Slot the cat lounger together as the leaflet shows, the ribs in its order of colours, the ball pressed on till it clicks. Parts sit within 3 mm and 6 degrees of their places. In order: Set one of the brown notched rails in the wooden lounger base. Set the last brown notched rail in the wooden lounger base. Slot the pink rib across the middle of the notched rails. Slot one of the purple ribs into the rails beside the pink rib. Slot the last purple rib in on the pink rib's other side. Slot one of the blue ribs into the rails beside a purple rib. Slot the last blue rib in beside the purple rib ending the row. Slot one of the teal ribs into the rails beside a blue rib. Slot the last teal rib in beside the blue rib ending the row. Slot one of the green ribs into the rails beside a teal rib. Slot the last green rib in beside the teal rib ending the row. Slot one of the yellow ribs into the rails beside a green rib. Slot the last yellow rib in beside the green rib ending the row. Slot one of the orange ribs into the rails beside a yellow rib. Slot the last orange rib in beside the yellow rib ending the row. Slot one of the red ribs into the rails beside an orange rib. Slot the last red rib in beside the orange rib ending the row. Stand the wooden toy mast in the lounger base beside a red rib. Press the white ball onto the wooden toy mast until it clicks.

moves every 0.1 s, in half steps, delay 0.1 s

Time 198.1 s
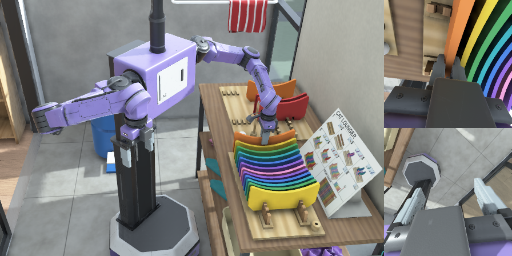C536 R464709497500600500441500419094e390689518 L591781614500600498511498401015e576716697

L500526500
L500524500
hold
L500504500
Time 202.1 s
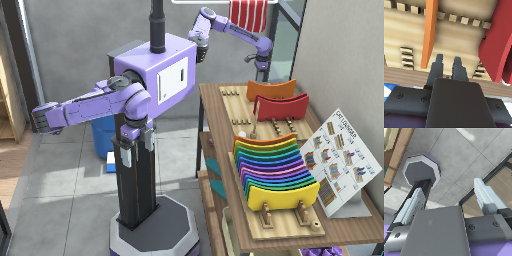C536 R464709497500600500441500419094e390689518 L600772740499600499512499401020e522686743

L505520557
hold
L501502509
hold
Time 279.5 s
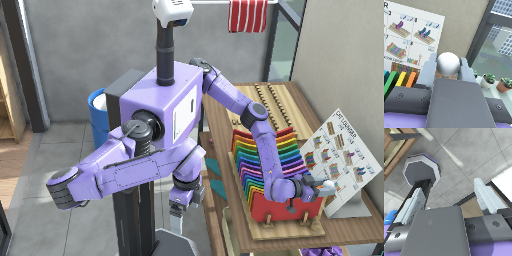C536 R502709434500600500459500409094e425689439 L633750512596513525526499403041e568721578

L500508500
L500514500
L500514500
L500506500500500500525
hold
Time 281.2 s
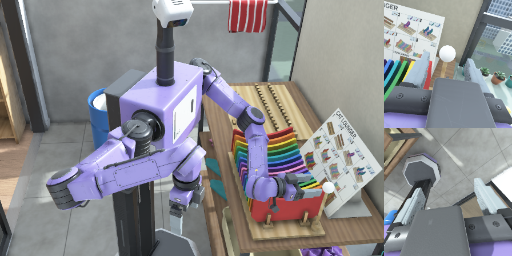C536 R502709434500600500459500409094e425689439 L616743508596513525525499403066e565726577

L458450491
L475468493
hold
hold
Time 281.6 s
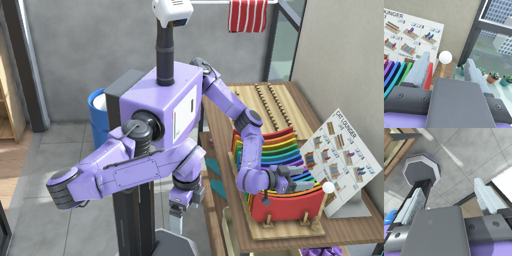C536 R502710434500600500459500409094e425689439 L607733505596513525526499403066e563727575

hold
L499500502
hold
hold
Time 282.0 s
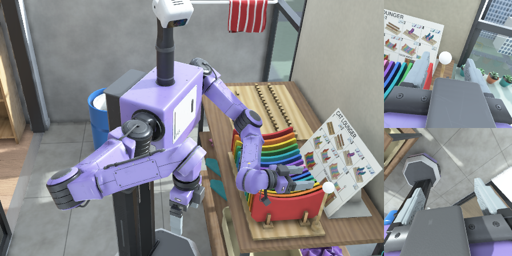C536 R502710434500600500459500409094e425689439 L607733505596513525526499403066e563727575

hold
hold
hold
hold
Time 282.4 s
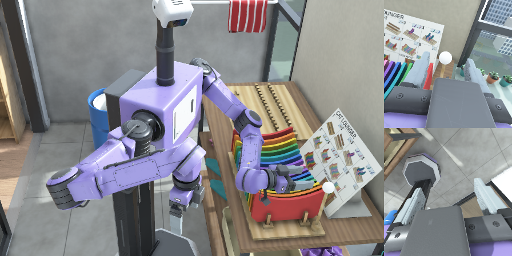C536 R502709434500600500459500409094e425689439 L607733505596513525526499403066e563728575

hold
hold
hold
hold
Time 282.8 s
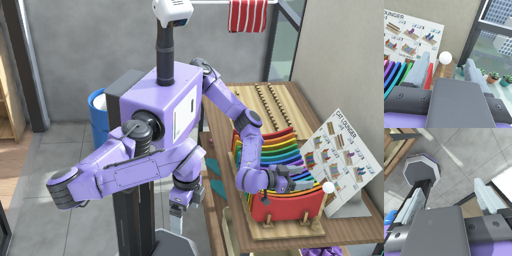C536 R502709434500600500459500409094e425689439 L607733506596513525526499403066e563728575

done
